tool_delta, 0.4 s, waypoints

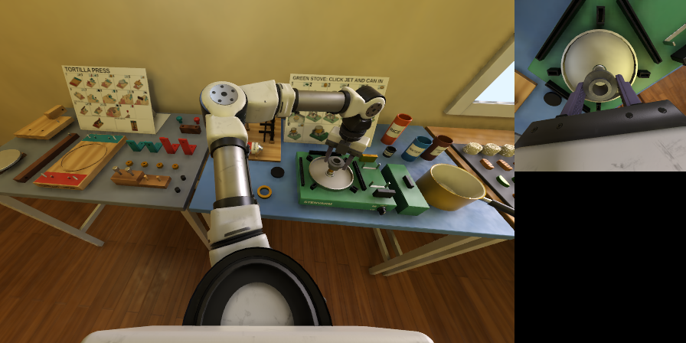R 281 448 419, 1 100 0, 81 0 -58, 55. Base. Head 0 50. Camera 567, 0 77 64, 100 0 0

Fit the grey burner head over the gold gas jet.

R500498509501501499490
